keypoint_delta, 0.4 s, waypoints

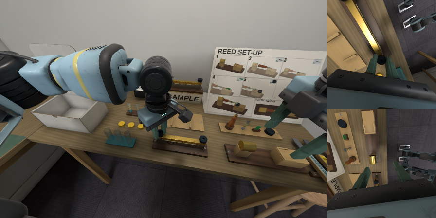R 271 210 140, 0 100 0, 0 0 -100, 66. L -13 315 229, 1 100 -1, -77 0 -64, 23. Base. Camera 381, 0 67 75, 100 0 0

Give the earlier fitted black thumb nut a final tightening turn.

R500500501499501499500500499 L501500500512500521484500479 B500499500
